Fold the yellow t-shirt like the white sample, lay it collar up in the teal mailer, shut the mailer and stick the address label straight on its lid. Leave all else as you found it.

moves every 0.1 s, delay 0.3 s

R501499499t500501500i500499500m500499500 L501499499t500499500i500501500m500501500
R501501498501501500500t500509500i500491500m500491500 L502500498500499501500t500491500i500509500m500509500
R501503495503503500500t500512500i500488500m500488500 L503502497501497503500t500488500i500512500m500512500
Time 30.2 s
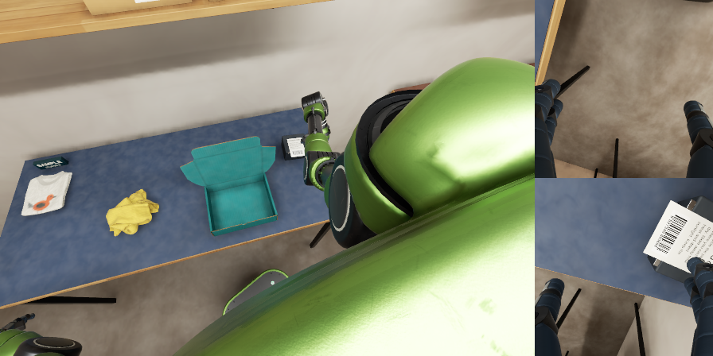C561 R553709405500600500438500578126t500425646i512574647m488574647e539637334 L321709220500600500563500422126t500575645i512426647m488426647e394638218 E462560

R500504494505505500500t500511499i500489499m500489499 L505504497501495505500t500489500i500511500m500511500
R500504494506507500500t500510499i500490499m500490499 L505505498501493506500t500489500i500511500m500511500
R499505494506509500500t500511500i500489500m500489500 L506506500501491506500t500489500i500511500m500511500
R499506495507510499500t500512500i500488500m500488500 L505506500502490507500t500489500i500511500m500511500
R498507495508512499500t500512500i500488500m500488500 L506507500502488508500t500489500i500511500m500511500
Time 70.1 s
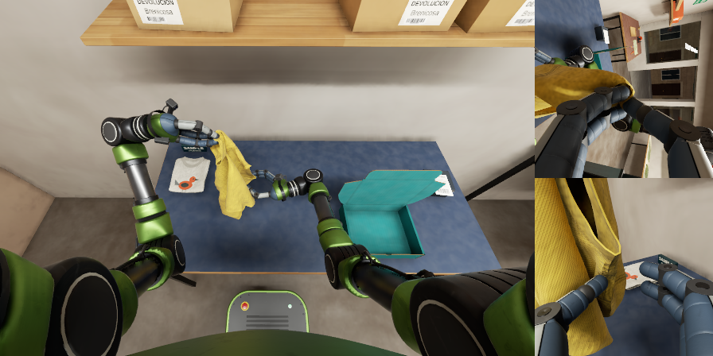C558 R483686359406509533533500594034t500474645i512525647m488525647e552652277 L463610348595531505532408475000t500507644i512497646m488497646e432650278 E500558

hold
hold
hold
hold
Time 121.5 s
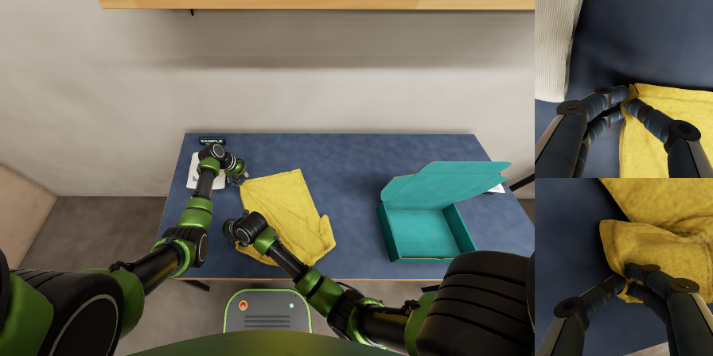C558 R471717312500600501593500464000t500496646i512509647m488509646e552658248 L465716376500600500597500523000t500509645i512497647m488497647e446647286 E500558

hold
R501499496500498500500 L500499499
R501497494500496500500 L500497499501499500500
R501494491500494500500 L500496499
R502491489500493500500 L501495498
R504488487500492500500 L502493498500499500500
R506485486500490500500 L503492499
R507482487500489500500 L504491499
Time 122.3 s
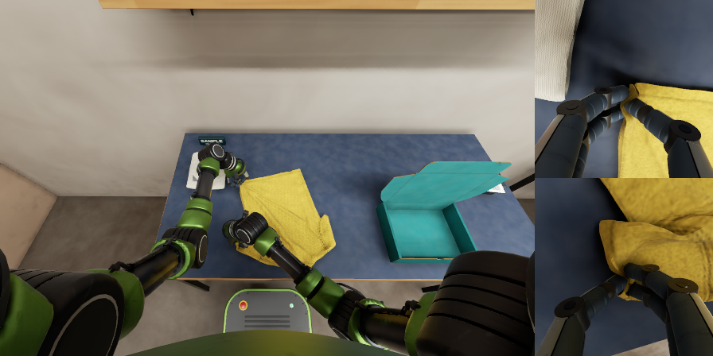C558 R472716310500600501594500467000t500496646i512508647m488509646e553658247 L465715375500600500597500524000t500509645i512497647m488497647e446648285 E500558

R509480488499488500500 L504490499500499500500
R512479490499489500500 L505489499
R515479492500490500500 L507489500500499500500
R517480493500491500500 L509489500
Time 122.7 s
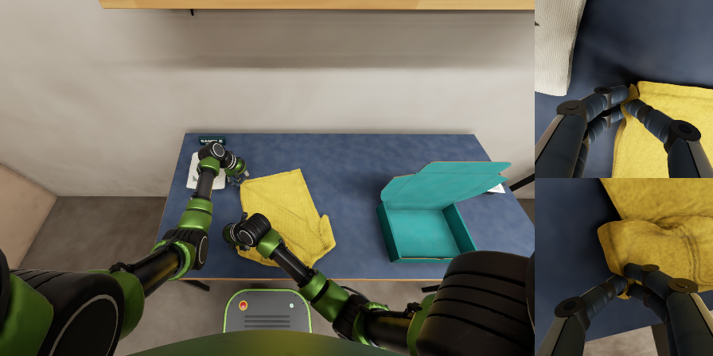C558 R473711306500600501598500478000t500496646i512508647m488509646e556658245 L466713375500600500597500525000t500509645i512497647m488497647e446648285 E500558

R519481494500492500500 L510490501500499500500
R520482496500492500500 L510490501
R521484497500492500500 L510491502
R523486498500492500500 L510492502
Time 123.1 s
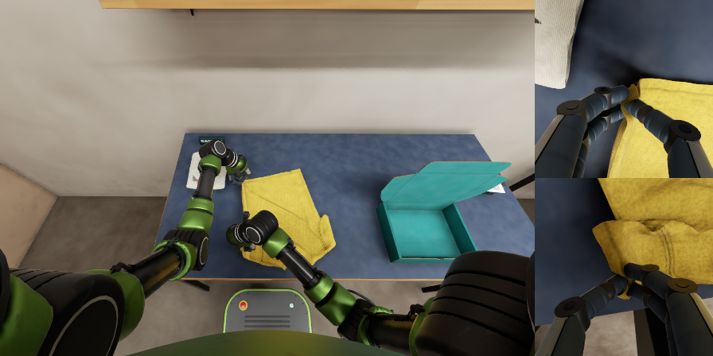C558 R478704303500600500600500491000t500496646i512508647m488509646e558658242 L468709375500600500597500526000t500509645i512497647m488497647e447648284 E500558

R524488499500492500500 L511494502
R525489501500492499500 L511495502
R525491502500492499500 L511496502
R525492503500492499500 L511496502
